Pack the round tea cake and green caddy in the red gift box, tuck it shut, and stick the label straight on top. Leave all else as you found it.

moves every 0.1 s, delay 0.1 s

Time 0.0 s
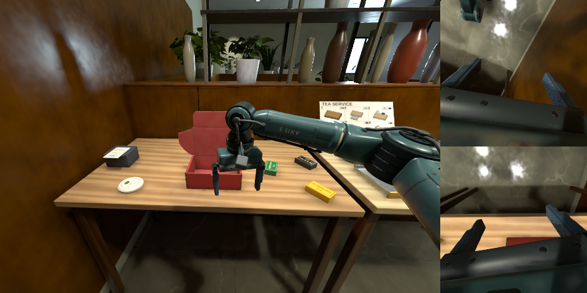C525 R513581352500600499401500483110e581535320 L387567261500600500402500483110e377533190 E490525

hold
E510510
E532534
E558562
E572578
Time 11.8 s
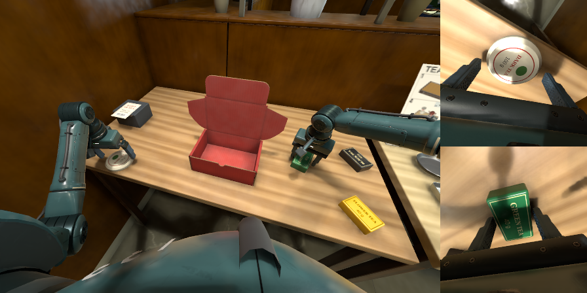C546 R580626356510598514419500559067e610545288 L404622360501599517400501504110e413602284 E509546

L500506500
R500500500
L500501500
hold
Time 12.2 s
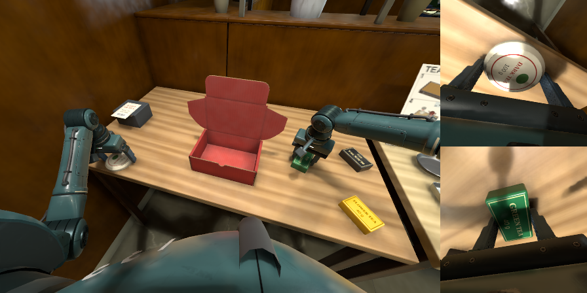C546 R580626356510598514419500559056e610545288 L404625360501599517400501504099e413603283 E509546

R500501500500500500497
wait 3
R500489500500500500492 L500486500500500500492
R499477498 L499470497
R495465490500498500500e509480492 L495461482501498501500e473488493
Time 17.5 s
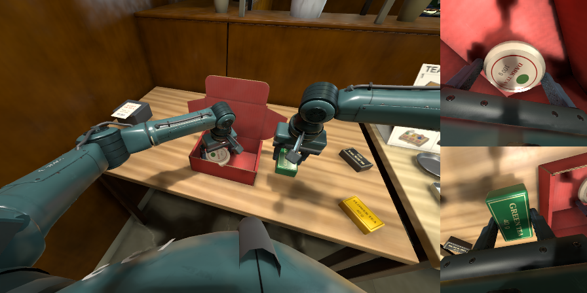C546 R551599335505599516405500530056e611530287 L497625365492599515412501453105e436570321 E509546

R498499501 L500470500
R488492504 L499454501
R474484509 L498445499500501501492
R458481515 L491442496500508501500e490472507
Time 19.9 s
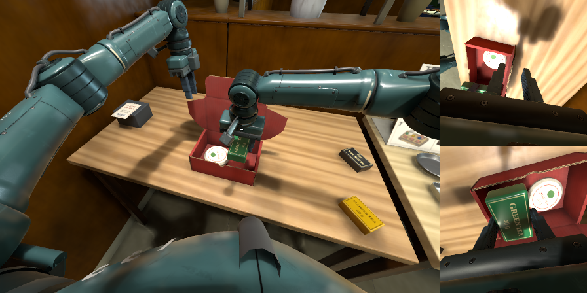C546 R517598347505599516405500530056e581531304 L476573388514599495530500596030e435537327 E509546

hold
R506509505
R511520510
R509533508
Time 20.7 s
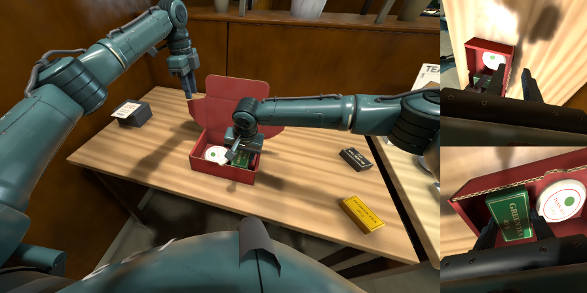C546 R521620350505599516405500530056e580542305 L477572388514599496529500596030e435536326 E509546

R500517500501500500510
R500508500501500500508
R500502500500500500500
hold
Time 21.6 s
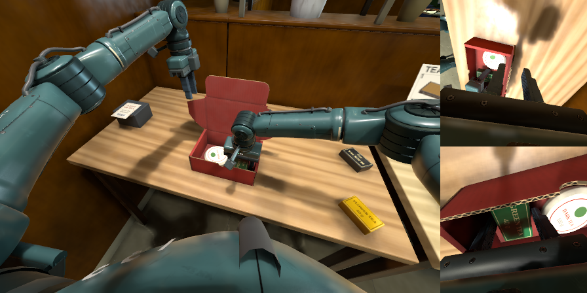C546 R520623350505598517405500530064e579544305 L477573388514599496529500596030e434536326 E509546

R502444499500498500467 L503505494501500500500
R509441499500490499500e514467493 L501503496
R518443500500480499500
R528449500499468499500
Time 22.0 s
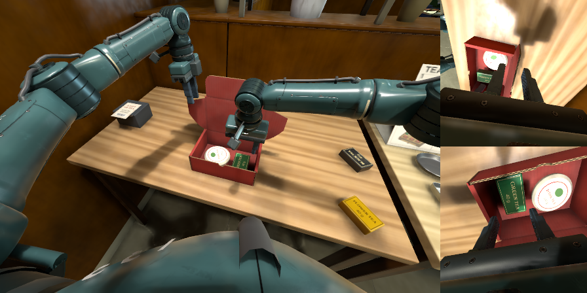C546 R522601350504598517403500524051e584532303 L478575385514599497529499596030e431539326 E509546

R536456500499460498500
R538461500500456498500
R537463501500455498500e528491481
R534468505499455498500e520493485
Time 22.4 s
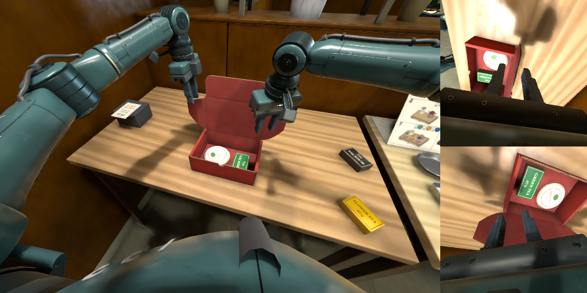C546 R538579350495599516408501462031e601524293 L478575385514599497529499596030e430539326 E509546

R531476511499456498500e511499492
R523492521500457498500e499505502
R514506528500461498500
R506512525500471498500
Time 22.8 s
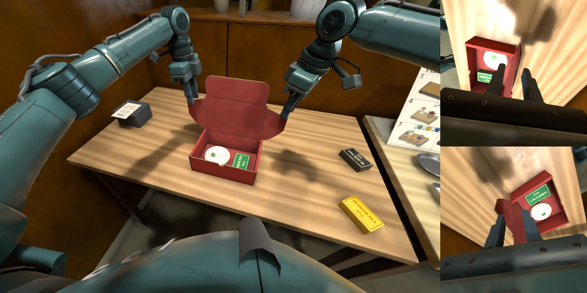C546 R549571356488599509449501414031e601526294 L478575385514599497529499596030e430539326 E509546

R502510517500481498500
R501506509
R500502503501497500500
hold
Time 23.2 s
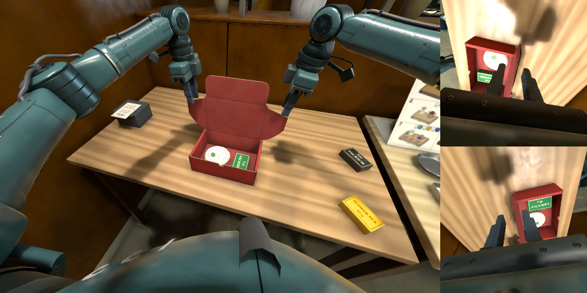C546 R550574362487599505470501405031e598528296 L478575385514599497529499596030e430539326 E509546

R500500500
R500502500 L500502501
R499513500500501499500 L501511503501501500500
R498524500 L501519505
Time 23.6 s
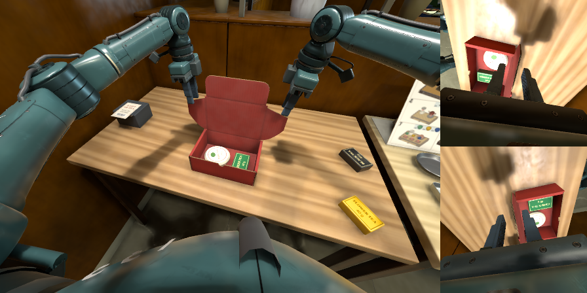C546 R550575362487599506471502404031e598529296 L478576385514599497529499596030e431539326 E509546

R498526501 L500520504
R498519501 L500516502
R499510499 L500508501
L500503500
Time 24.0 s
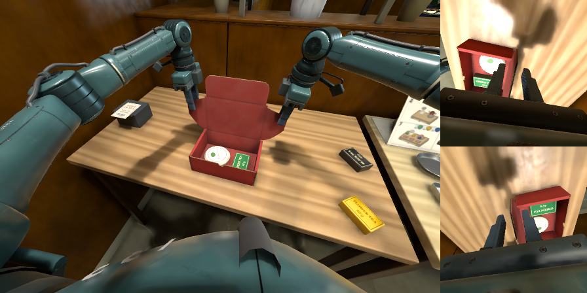C546 R550584362488599506470502405031e598533297 L478583387514599498530498595030e431542326 E509546

hold
R500500500500501500470 L500500500500500499470
hold
R500501500500500500500 L500500500
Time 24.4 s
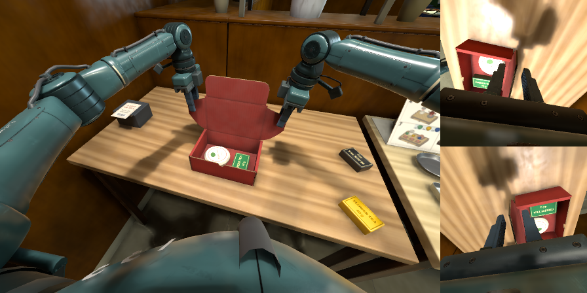C546 R549585362488599506470502405030e598533297 L478584387514599498530498595028e431543326 E509546

hold
hold
hold
hold
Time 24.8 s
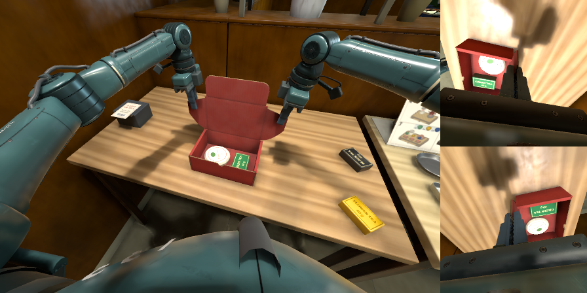C546 R550585362488599506470502405003e598533297 L478584387515599498530497595003e431543326 E509546

R500500501
L500501500
hold
hold
R499500498501506500500e503496498 L499501497500494500500
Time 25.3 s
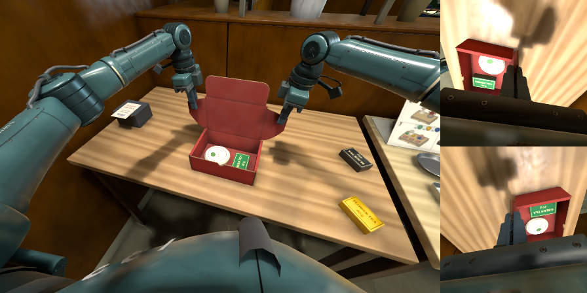C546 R550585362488599505470501405002e598533297 L478584387515599498530497595002e430543326 E509546

R497500495501514500500 L498501494500486500500
R496500492501521501500 L499501491500479500500
R494500491501526501500 L499502489499474500500
R492500490500529501500e504494496 L501502487499471500500
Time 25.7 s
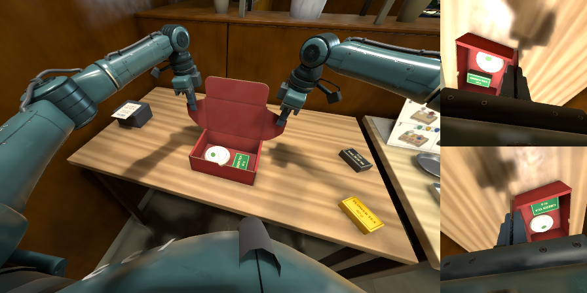C546 R549586360489599508453502412002e600532296 L478584385516599502512496599002e426545325 E509546

R491500491500529502500e501492498 L502502486499471500500
R490500492500529502500 L503502486499471500500
R489500493500530501500 L505502487499471500500
R487500493501530501500 L507502488500471500500e495500498
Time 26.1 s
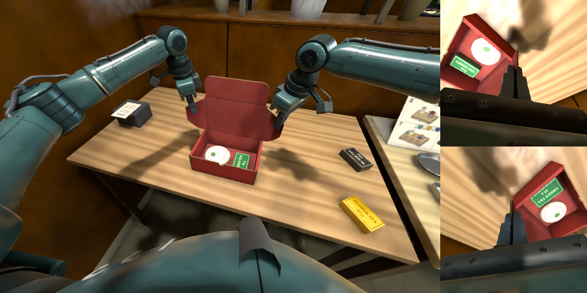C546 R545585356493599513421502439002e601529294 L478583379515599508469497595002e420546323 E509546

R487500495501529501500 L508502488500471500500
R486500496501528502500 L509502488500472500500
R486501497501528502500 L510502489500472499500
R485501498501528502500 L511502489501472499500
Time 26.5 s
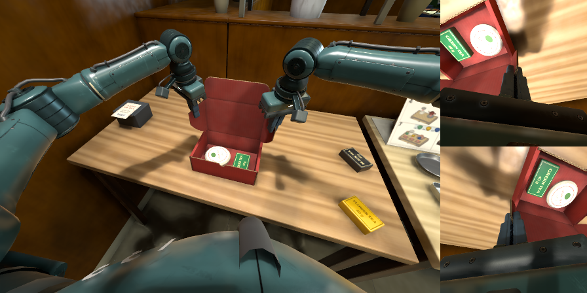C546 R540586353500598518401502485002e598527296 L481584374511598515428498569003e417548322 E509546

R485501498502528501500 L512502489502472498500
R485503497505527501500e486493506 L512504489504474497500
R485504496508524501500 L511506489507477495500
R486507493512516500500 L508509487512484494500e488507494
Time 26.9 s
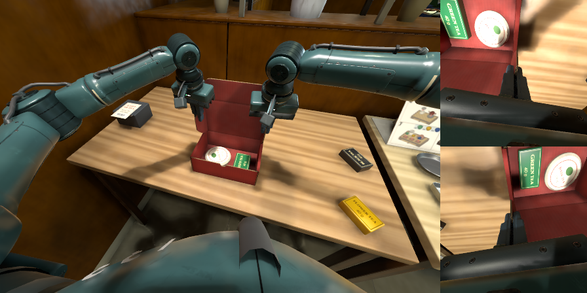C546 R535586353507597522403502522002e593526298 L484585370508597521407500537003e418549322 E509546

R489510490515509498500 L504511486515491494500
R491512487517503496500 L501514486517497494500
R492513487517499495500 L500515486517501494500
R494514488517496493500 L499516488517504495500
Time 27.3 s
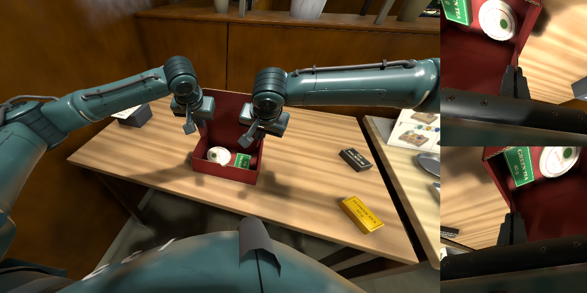C546 R532591348516588545408497540003e591525299 L485589365512588547402503520003e407555316 E509546

R495514490516495492500 L498517489517505496500
R496514491515494492500 L498517490516506498500
R496514492513494492500e485505507 L499516492515506499500
R497510495509495494500 L500513494511505499500
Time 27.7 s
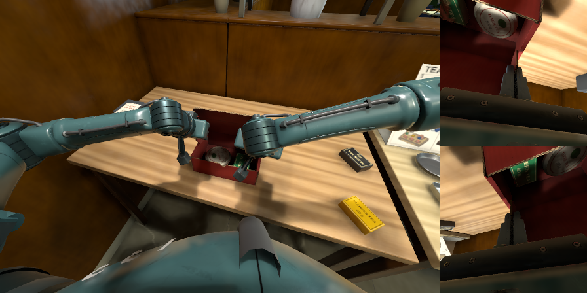C546 R531597344522572566406498534003e587527302 L483595361520571567403502526003e398561308 E509546

R496506497505496496511 L501509496506504500500
R497503499502497497500 L502506497502503501500
hold
hold
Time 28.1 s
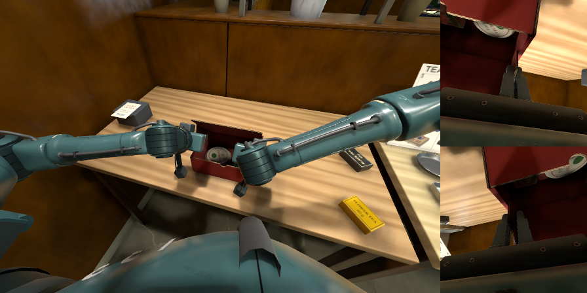C546 R530599343523565572405500530014e584528303 L482597360522564573404500529003e397563306 E509546

R499498499500500500500
R497490489
R494482480500497499540
R499481484501484491540e506477493
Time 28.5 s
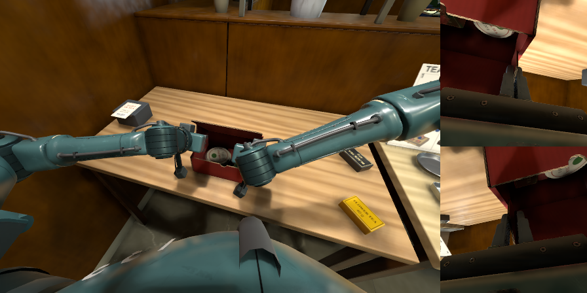C546 R529597339523565572405501530014e584526302 L483597359523564573404500529003e397563306 E509546

R506484492503471483540e515471487
R511488497504465479540e522471482
R511491498504463478540e526473478
R509493499504463478540e534484475
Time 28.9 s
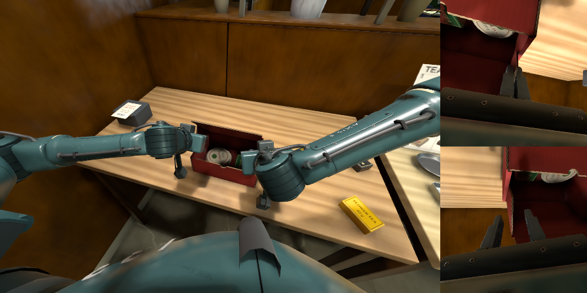C546 R532591336505559581404524489048e593514295 L483597359523565573405501530002e397563306 E509546

R507494500504463478536e543502472
R505496502504464478500e548513470
R503497502504464478500e542515469
R502498502504465479500e535511470
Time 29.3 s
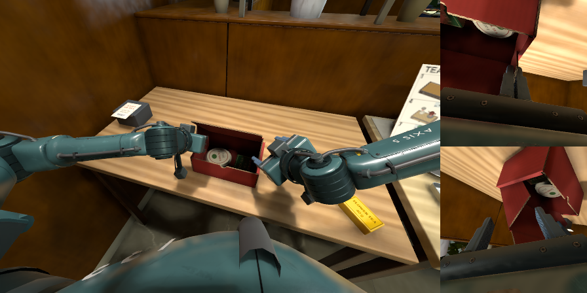C546 R534589336479558579435552445084e611517283 L483597359523565573405501530002e397563306 E509546

R502499502504467481500e526507474
R499502505503477487500e512505488
R496505507501488493500e500504501
R496505506
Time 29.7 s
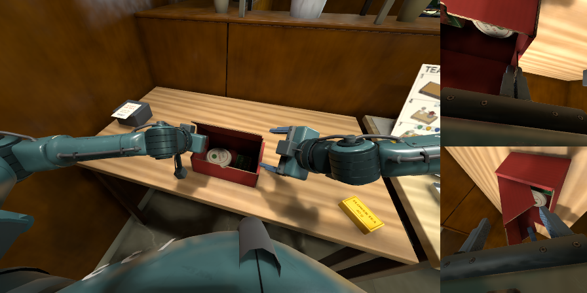C546 R534589338462561569475565429088e617519277 L483597359523565573405501530002e397563306 E509546

R499502502500499499500
hold
hold
R496509509
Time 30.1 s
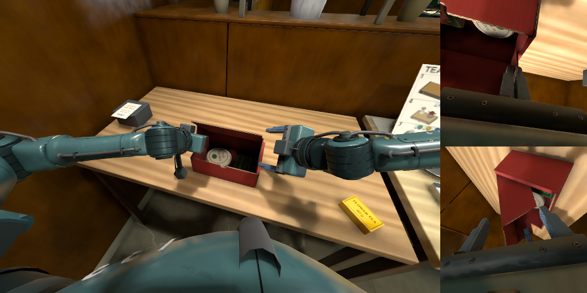C546 R534590339462562568478566428088e617520277 L483597359523565573405501530002e397563306 E509546

R493518517500501500500
R493519517
R495514513500502501478
R497508507
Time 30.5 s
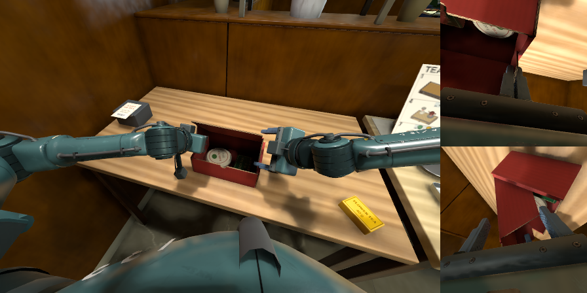C546 R532596344463562569477566428088e613525284 L483597359523565573405500530002e397563306 E509546

R499503503500500500500 L500502501499500501512
hold
hold
hold
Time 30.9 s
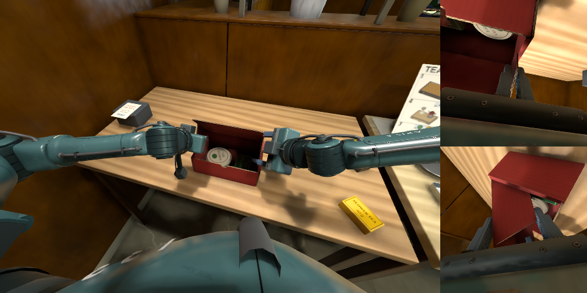C546 R531597346463562569476566428070e613526284 L483598359522565572405500530014e397563306 E509546

R500500500500500500496 L500499499
L497492491497500501500
L494486482494500502500
L493484481493500502500
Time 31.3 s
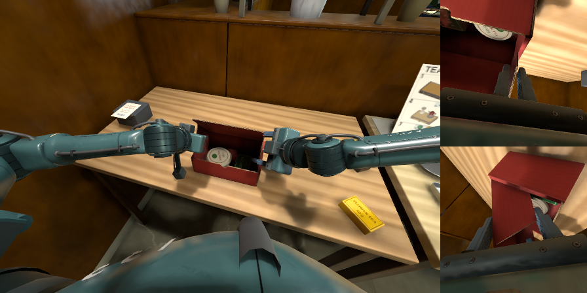C546 R531597346463562569476565428070e613526284 L482596357522568570405500530014e397562306 E509546

L493486485494501503530
L492487493497508508500
L490486500500517514500
L485483506502527520500e487473493
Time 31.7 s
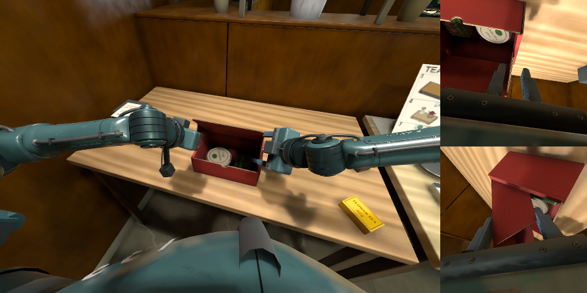C546 R531597346463562569476565428070e613526284 L478589352521574563410491542037e393555305 E509546

L482479507503534525500e486471491
L483477506503537527500
L488478505503537528500
L495480503503537528500
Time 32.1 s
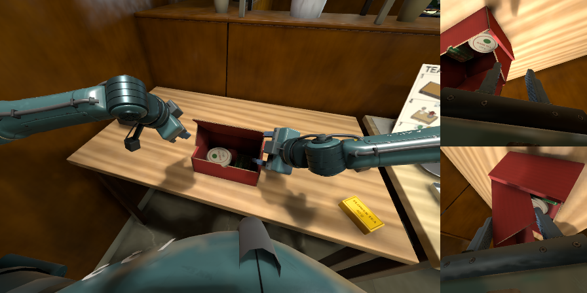C546 R531597346463562569476566428070e613526284 L472579354523580556451460578044e388544302 E509546

L500482500503537528500
L504483499503537528500
L510485497503535526500
L529491491502523517500
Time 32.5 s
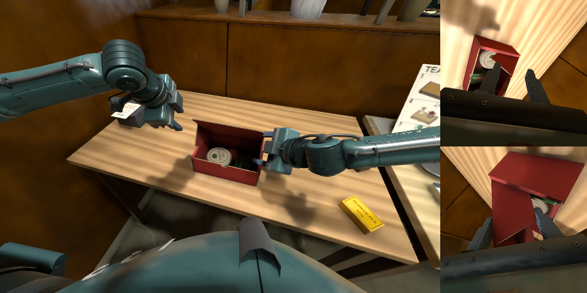C546 R531597346463562569476566428070e613526284 L473572354518585549508449585044e391540306 E509546

L547497484501509507500e542491531
L553502480e546492530
L549505478
L541510476
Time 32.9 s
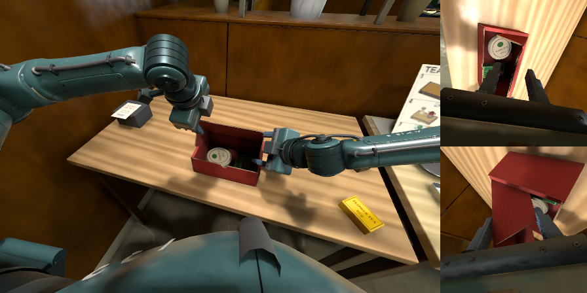C546 R531597346463562569476566428070e612526284 L492572347515586548526450582044e407535317 E509546

R500501500 L535514474501500500500
R500501500501500500500 L529519475502501499500
R500501500 L525525479503501498500
R499501500501500500500 L516531487503500498500
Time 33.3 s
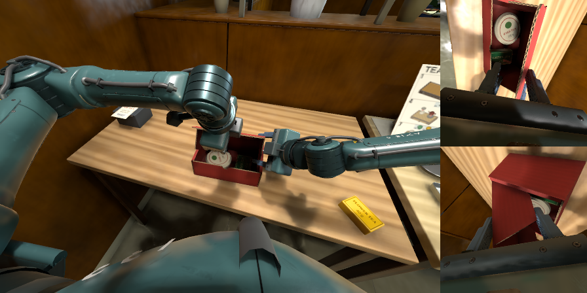C546 R531598346463561570476567429071e613527284 L506578337516585550525447581046e423537324 E509546

R498500499502500500500 L507536494502501499500
L503542500
R499494502499501500500 L502543506497502502500e502519499
R500494502499501499500 L502538510e502515499
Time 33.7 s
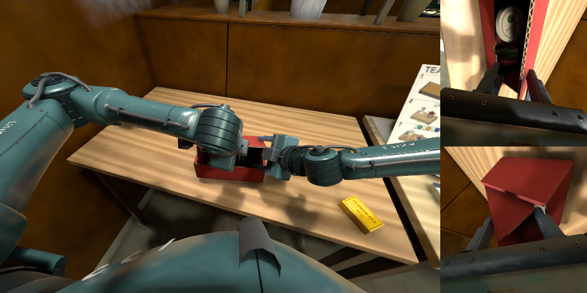C546 R531599345463558573478570432066e614531284 L510591337518581556523441578047e428545325 E509546

L503523512e500507500
Le500502500
hold
L499501501
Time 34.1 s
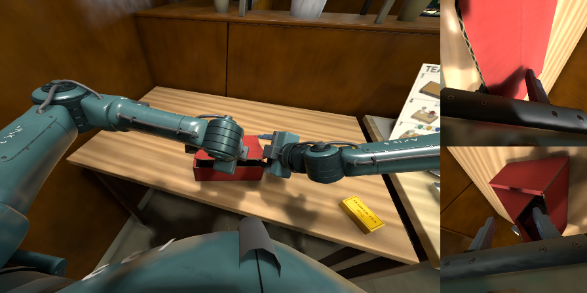C546 R531598345464559572478570432066e613529284 L511597340517583554525444579045e429547325 E509546

R500499499500500500500 L500500500500500500500
R503495494
R507489488500500500522
R513483483499499501500
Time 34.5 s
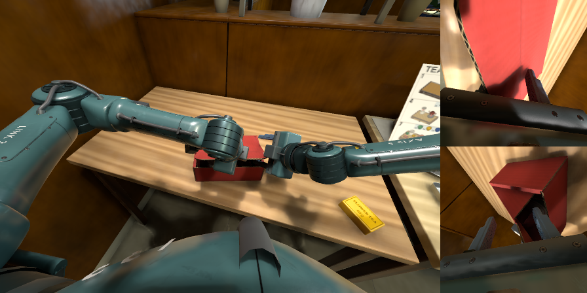C546 R532596343464559572478570432069e615527282 L511597340517582554525443579045e429547325 E509546

R519478482497499501500 L500499500500500500490
R518481486496499501500e518486471 L501494501503496499500
R512487492497499501500e511494480 L503486503506491498481
R506494497e507498489 L504480505507489499500
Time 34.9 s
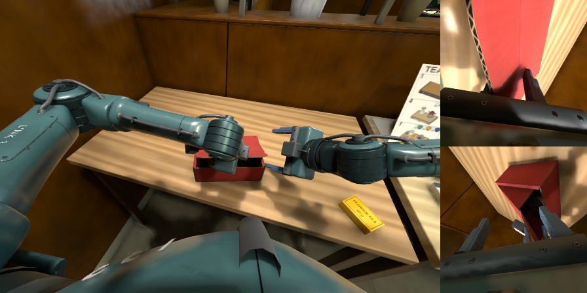C546 R539588337462561569477566429088e621522273 L511595340516581557521441578032e429546326 E509546

L504477505505488500489
L504475505504488500500
L504474504503489499496
L503474505502491500500
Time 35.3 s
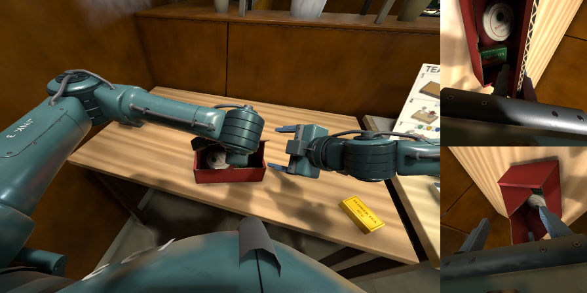C546 R539587337462562569478566428088e622522270 L513584342506576565507435576013e437543327 E509546

L503476504501493500500e512479500
L502480504500495500500e506478500
L502486503500497500500e505481499
L501491502e502485499
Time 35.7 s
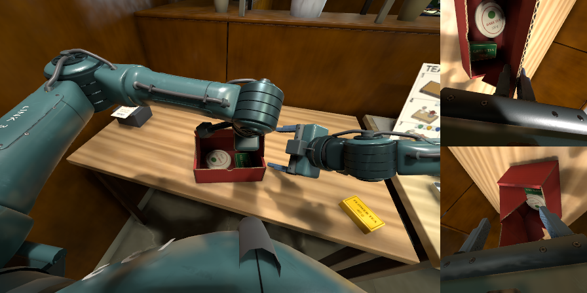C546 R539588337462562569478566428088e622522270 L514575344500576565500435576013e442536327 E509546

L500496501e499490499
L499498501e499493499
L499499501
hold
